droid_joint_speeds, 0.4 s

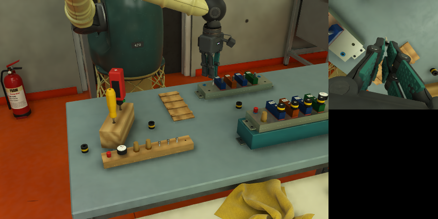R joints 124 9 66 95 124 72 42, 671 166 160, 0 0 -100, 52 -85 0, 8. Torso joints 555. Base. Camera 1681 -320 677, -82 25 -52, 30 95 -2

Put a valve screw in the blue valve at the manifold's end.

[-0.12, -0.10, 0.27, 0.15, -0.17, 0.08, -1.06, 1.00, 0.000, 0.000, 0.000, 0.000]
